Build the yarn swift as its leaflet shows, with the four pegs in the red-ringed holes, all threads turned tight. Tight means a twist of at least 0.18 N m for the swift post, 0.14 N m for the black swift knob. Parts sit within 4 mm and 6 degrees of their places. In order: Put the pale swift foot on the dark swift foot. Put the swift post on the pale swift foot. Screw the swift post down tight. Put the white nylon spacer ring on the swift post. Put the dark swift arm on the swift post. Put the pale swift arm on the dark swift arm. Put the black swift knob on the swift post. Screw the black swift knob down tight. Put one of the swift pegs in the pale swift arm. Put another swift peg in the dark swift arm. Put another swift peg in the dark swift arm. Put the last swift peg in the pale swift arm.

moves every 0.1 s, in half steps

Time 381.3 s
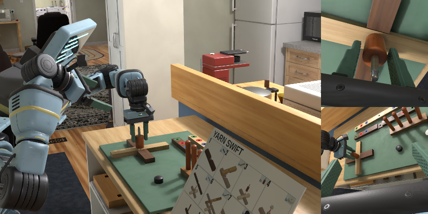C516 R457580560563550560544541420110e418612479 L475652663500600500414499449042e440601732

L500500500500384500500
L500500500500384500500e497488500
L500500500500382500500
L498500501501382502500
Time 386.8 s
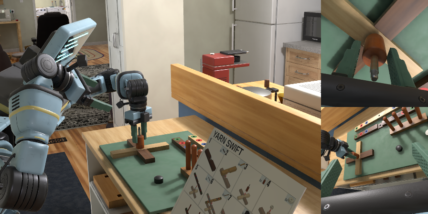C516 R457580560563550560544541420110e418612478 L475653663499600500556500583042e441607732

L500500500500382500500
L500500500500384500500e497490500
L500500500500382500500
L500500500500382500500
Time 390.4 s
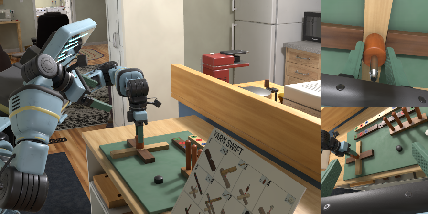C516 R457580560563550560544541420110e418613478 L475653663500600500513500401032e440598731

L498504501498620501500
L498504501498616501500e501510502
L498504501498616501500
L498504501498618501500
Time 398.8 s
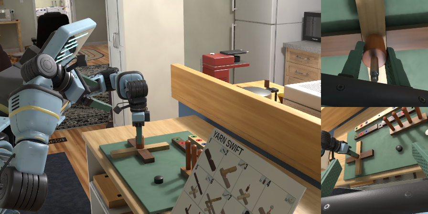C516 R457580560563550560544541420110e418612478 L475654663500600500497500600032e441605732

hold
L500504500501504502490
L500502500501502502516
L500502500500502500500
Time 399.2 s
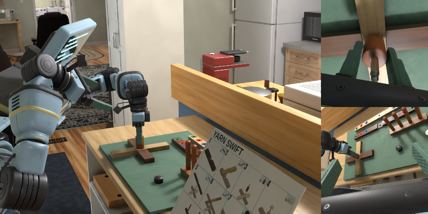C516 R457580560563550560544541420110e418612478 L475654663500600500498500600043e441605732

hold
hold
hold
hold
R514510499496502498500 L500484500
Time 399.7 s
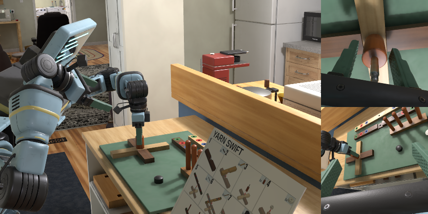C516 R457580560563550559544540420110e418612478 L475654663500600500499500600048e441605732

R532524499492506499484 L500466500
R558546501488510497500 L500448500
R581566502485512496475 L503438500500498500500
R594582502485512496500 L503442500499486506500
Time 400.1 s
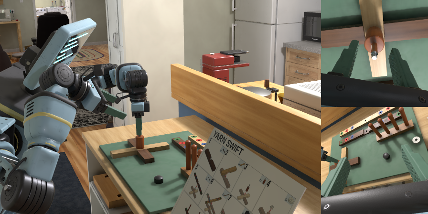C516 R471591560568554550539531413079e421616480 L475642663499600500497500600048e441601731

R600594503485514496486 L500450500500472510500
R598600504483516498500 L500468500498454514500e503480490
R594602502483516498487 L502480503496442518500e497488500
R591604505483518498500 L505486506493438520500e495494504
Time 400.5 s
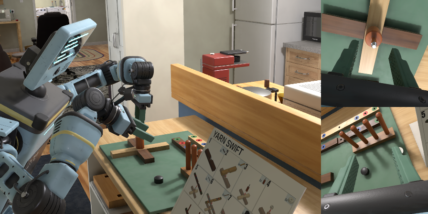C516 R493613561574558535529520406053e425626484 L475635664488599495461500592048e441597730

R586606506483520498495 L508488507490436520500
R581610505483522498500 L510492510486436521500
R575614504484524499500 L514492512483438520500
R564612502484526502500 L520492517480438517500
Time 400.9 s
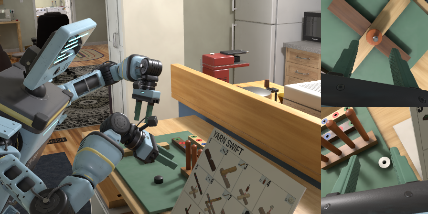C516 R510637563578561515513508401048e431636492 L478633666479595476423500563048e439599733

R553604501486528501500 L524492519478438514500
R532576499487522500500 L527492527474440512500e462514536
R514548499493516500500 L533492535471440511500e456512538
R503522498 L541490542469442508500e451518539
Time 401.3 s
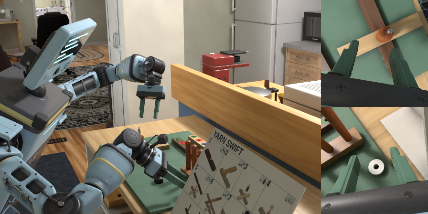C516 R515652563579562499498500400048e435643499 L485631672488585449402499522048e431602741

R500508500 L547492550468442504500e449524538
L553492558467444499500
L553490561468448497500
L543492551472458496500
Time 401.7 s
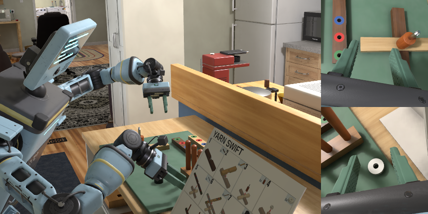C516 R515652563579562499498501400048e435644499 L496629685513570430402499481048e420608748

L528494534479468496500
R502500499 L514498515489482496500
hold
hold
hold
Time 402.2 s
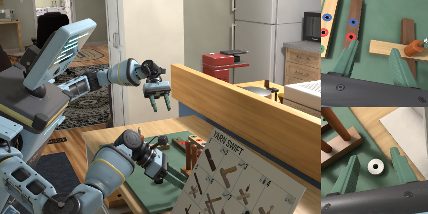C516 R516652562579562499498501400048e435644499 L499628688522564427404500471048e415610751

R504512505e502498503 L500500500
R509524508
R509540508
R506552505498500501500
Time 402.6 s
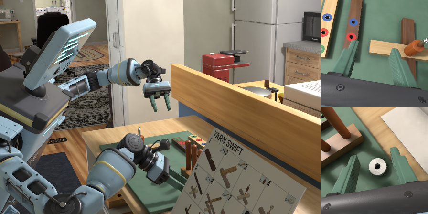C516 R517657564579562499498501400048e435645500 L499628688522564427404500471048e415610751

R502546503
R500530500
R499516498
hold
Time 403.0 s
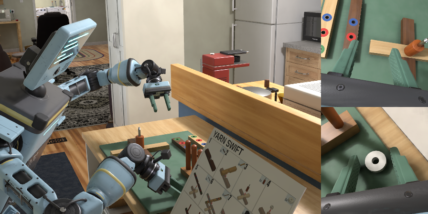C516 R517664564579562498498500400048e433648501 L499628688522564427404500471048e415610751

R500500500
R500500500500500500460
R500500500500500500460
R500500500500500500460
R500500500500500500467
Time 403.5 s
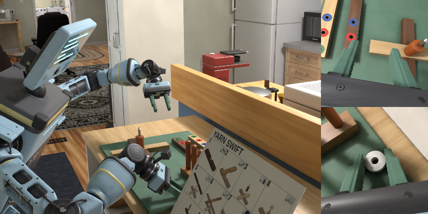C516 R517664564579562498498500400031e433648501 L499628688522564427404500471048e415610751

hold
hold
R500488500
R498478504500498500500
R492476523500486500500
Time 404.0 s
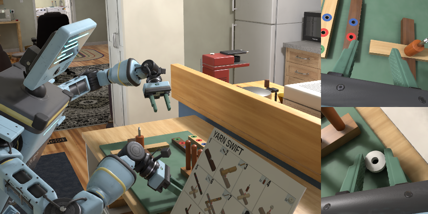C516 R517662564579562499499500400031e434648501 L499628688522564427404500471048e415610751

R484480549500474500500
R473476577500466500500e512488509
R462470600500460500500e520486520
R455466613500460500500e529488533
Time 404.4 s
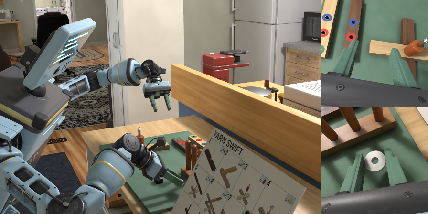C516 R511656580577562518523500403031e437645503 L499628688522564427404500471048e415609751

R451466619500462500500e534490542
R448466618500464500500e535488551
R447468617501466502500e535488557
R446468618501466502500e535488564
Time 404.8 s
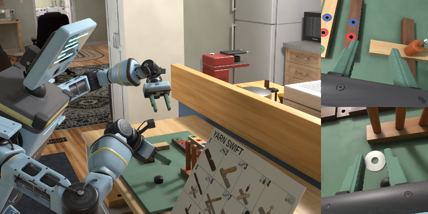C516 R500649606569562538548500413031e444643514 L499628688522564427404500471048e415610751

R446468618502466499500e533484568
R444470616502468499500
R443470615500468500500
R443470615501468502500
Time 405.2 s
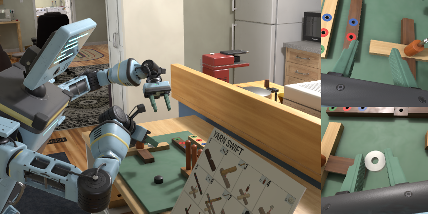C516 R488642632558562554569499427031e451639530 L499628688522564427404500471048e415610751

R442470613501466502500
R445474603500468500500
R451476591502470499500
R463484565502474499500
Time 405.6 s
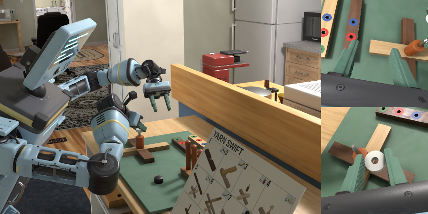C516 R476636655543562566584500446031e455635547 L499628688522564427404500471048e415610751

R477492537500480500500
R490496517501488502500
hold
hold
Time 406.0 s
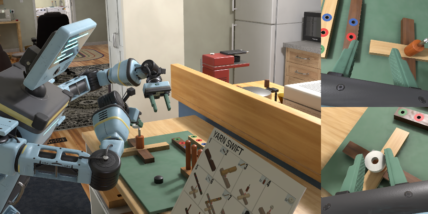C516 R473635660536561570589500455031e455634550 L499628688522564427404500471048e415610751

hold
R500500500
R502502503
R502502506
R503502510
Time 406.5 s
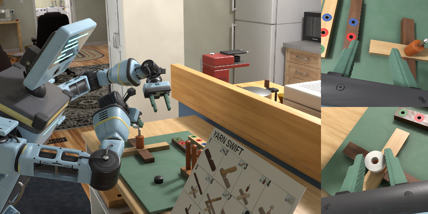C516 R473635661536561570589500454031e455634551 L499628688522564427404500471048e415610751

R503502510
R504502509
R504502509
R504500512
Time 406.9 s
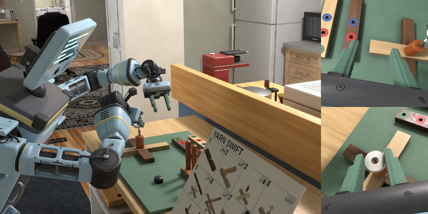C516 R474636663536561570589500454031e455634553 L499628688522564427404500471048e415610751

R504500512
R503502510
R503504508
R503506508
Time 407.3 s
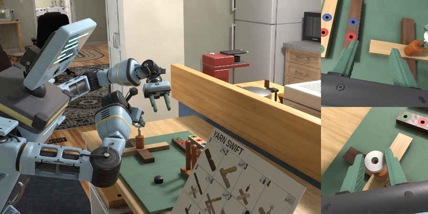C516 R475636666536561570589500454031e455634555 L499628688522564427404500471048e415610751

R502508506
R501510502
R502510499
R502510499
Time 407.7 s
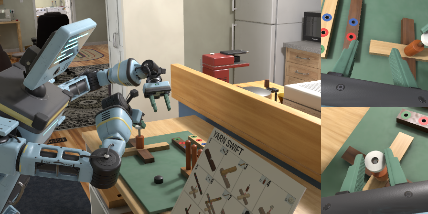C516 R475638666536561570589500454031e454635555 L499628688522564427404500471048e415610751

R500510500
R500512500
R500512500
R500512500e500498497
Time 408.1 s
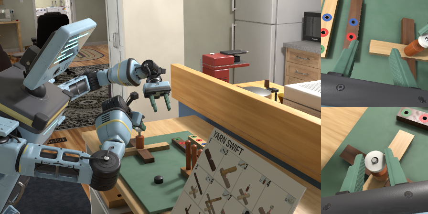C516 R475641666536561570589500454031e454637555 L499628688522564427404500471048e415610751

R500512500
R499510498
R500512500
R500512500
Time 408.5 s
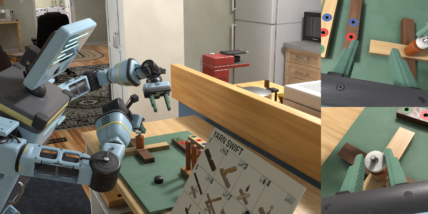C516 R475643666536561570589500454031e454637554 L499628688522564427404500471048e415610751

R500512500
R500510500
R500510500
R500512500
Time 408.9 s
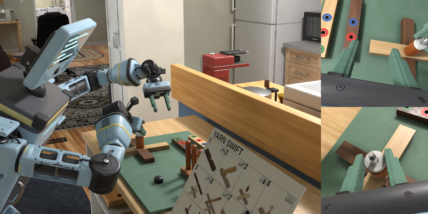C516 R475646666536561570589500454031e453639554 L499628688522564427404500471048e415610751

R500512500
R500508500
R500506500
R500508500
R500508500498500501500
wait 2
R500504500
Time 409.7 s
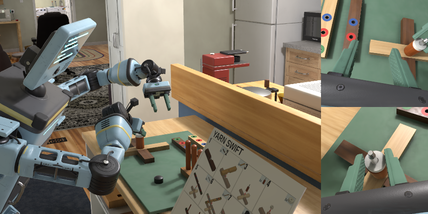C516 R475647666536561571589500455031e453639553 L499628688522564427404500471048e415610751

R500500500498500501513
hold
hold
hold
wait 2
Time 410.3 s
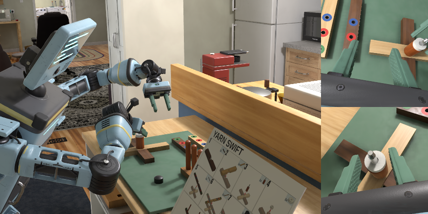C516 R475647666536562570589500455044e453639554 L499628688522564427404500471048e415610751

R499484498 L507508490
R498468497 L516516478
R496454495 L531530457501498502500
R497448490 L547540440501496502503
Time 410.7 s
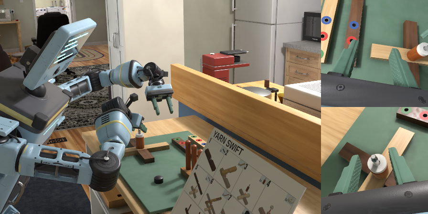C516 R474641665536562570589500455044e454636554 L503632683522565427405499470048e419610749

R497460472 L558550424502496499500
R497478450498498501500 L564552415502494499500
R496486418 L567552413502494499500
R494486392498498501500 L567550413502494499500e575508440
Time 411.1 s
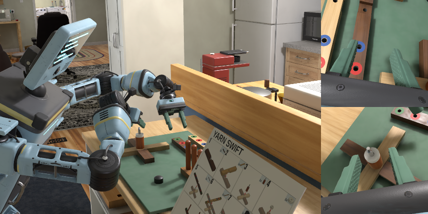C516 R474634654535562570589500455044e455633545 L516643665525565428406499467051e434612739

R494486378 L564546418500494500500e568504437
R494486375498498501500 L556538431500494500503
R496488371 L541526452502494499500
R496492371498498501500 L524518472502494499500
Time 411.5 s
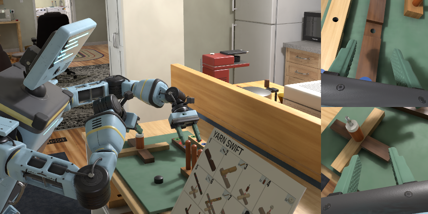C516 R473631627534563570590500456044e449635520 L528651649527566430407499463054e446614726

R495490369498496501500 L512506489
R495490369e432494386
R497492372
R497492372498498501500 L500500500
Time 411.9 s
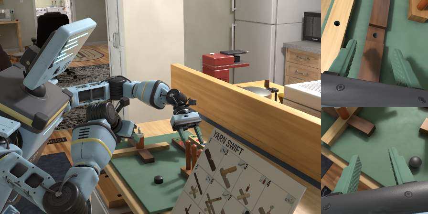C516 R472629598533563570590500457044e435635496 L530652648528566430408499462054e447614725

R498494370498496501500
R499494371
R499496381500498500500
R500498396500498500500
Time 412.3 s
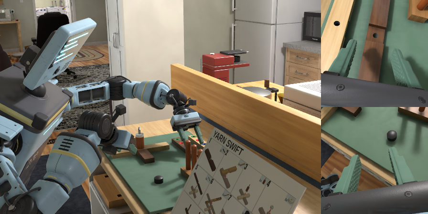C516 R471628570531564570591500459044e414633478 L530652648528566430408499462054e447614725

R500498426
R500498453498498501500
R502500479
hold
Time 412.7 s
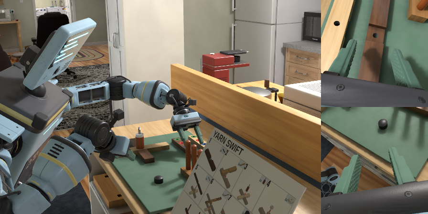C516 R471628559530564570592500461044e406631474 L529652648528566430408499462054e447614725

hold
hold
L501508492
L504518482
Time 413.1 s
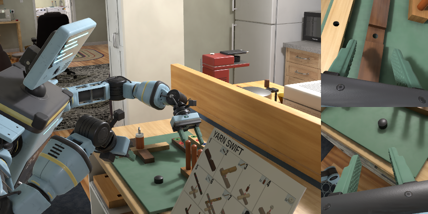C516 R471628559530564570592500460044e406631474 L530653647528566430408499462054e448614725

L504532479
L504540482500502500500
L502536489
L501526494
